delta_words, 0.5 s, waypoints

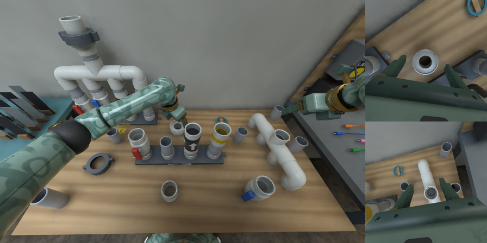R 400 329 321, -2 86 51, 100 1 1, 66. L -23 463 396, 19 96 18, 70 0 -71, 98. Base. Head 0 50. Camera 1274, 0 77 64, 100 0 0

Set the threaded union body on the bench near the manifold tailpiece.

R down 1 tipaway 0 L right 1 down 50 near 2 tipaway 0 B500500500
